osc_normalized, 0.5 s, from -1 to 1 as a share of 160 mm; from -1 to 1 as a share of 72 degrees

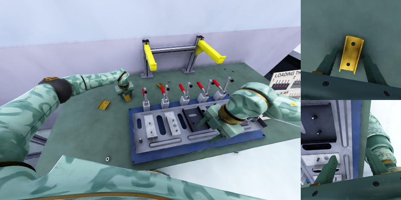R 323 -191 173, -11 17 -98, -86 -52 0, 62. L 576 271 23, 13 10 -99, 60 -80 0, 58. Base. Head 10 52. Camera 132 13 591, 61 11 -79, 17 -98 0

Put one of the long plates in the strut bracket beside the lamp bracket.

[0.000, 0.000, 0.000, 0.000, 0.000, 0.000, -0.12, 0.003, 0.007, -0.048, 0.000, 0.000, 0.000, -0.05, 0.000, 0.000, 0.000, 0.000, 0.000]
